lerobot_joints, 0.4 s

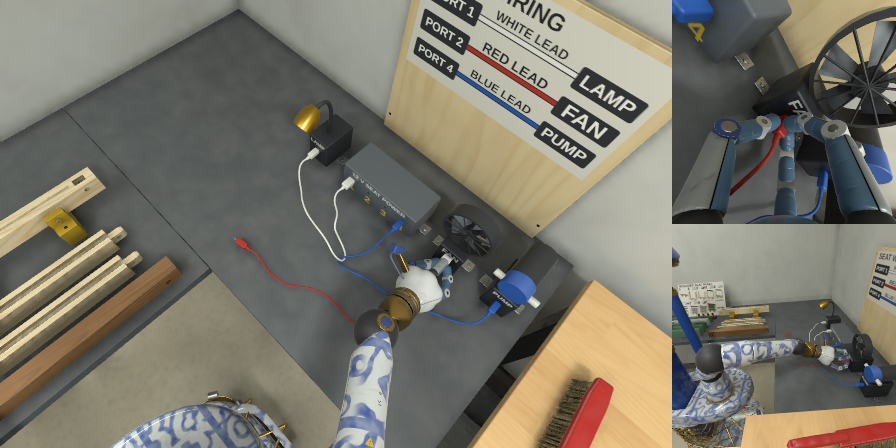R joints 56 44 75 103 -119 30 147, 727 -35 51, 90 0 -43, 21 -88 43, 7, tips 0 -13 144, 8 4 142, -8 9 143. Torso joints 291. Base. Camera 339 -65 826, 34 29 -90, 71 -70 4
{"j1.pos": 56.3, "j2.pos": 43.8, "j3.pos": 74.5, "j4.pos": 103.3, "j5.pos": -118.6, "j6.pos": 29.6, "j7.pos": 147.3, "grip.pos": 5, "thumb_x.pos": 0.0, "thumb_y.pos": -13.3, "thumb_z.pos": 144.0, "index_x.pos": 7.9, "index_y.pos": 3.7, "index_z.pos": 142.1, "middle_x.pos": -7.9, "middle_y.pos": 8.8, "middle_z.pos": 143.3, "t1.pos": 290.8, "forward.pos": 0.0, "left.pos": 0.0, "turn_left.pos": 0.0}

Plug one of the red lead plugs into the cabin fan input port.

{"j1.pos": 56.4, "j2.pos": 43.9, "j3.pos": 74.8, "j4.pos": 103.5, "j5.pos": -119.4, "j6.pos": 29.9, "j7.pos": 148.0, "grip.pos": 17, "thumb_x.pos": 0.0, "thumb_y.pos": 12.6, "thumb_z.pos": 125.8, "index_x.pos": -20.7, "index_y.pos": -11.6, "index_z.pos": 117.0, "middle_x.pos": 21.0, "middle_y.pos": -12.3, "middle_z.pos": 115.5, "t1.pos": 290.8, "forward.pos": -0.2, "left.pos": 0.0, "turn_left.pos": 0.0}
